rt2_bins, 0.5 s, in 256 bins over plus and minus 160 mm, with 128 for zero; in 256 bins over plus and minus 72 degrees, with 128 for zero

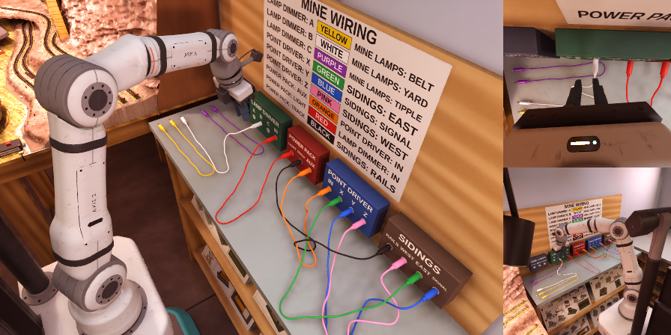R 557 215 123, 25 3 -97, 12 -99 0, 21. Camera 150 -527 727, 36 62 -69, 86 -52 -2

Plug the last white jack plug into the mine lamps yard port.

0 96 193 125 128 128 183 207
